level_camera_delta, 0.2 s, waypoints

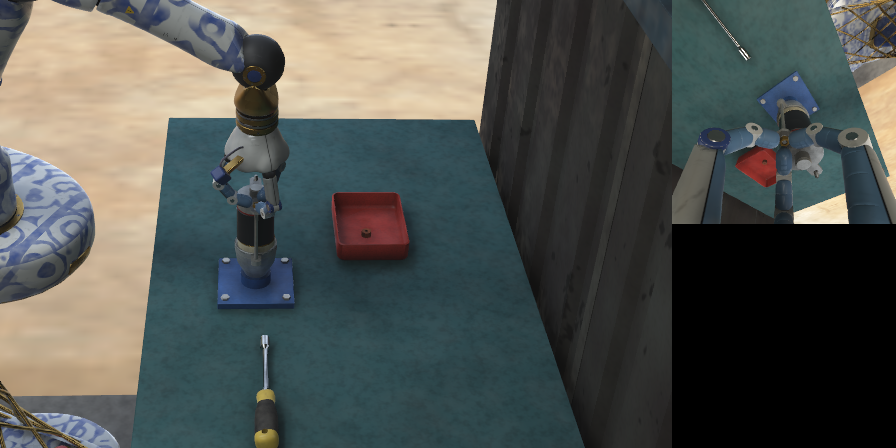R -76 932 1386, 0 100 10, -49 -9 87, 13, tips 0 -14 132, 13 7 132, -13 7 132. Base. Camera 1113, 3 57 82, 100 -4 0

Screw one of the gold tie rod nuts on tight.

R499501500500443495499t500500500i500499500m500500500 B500500500
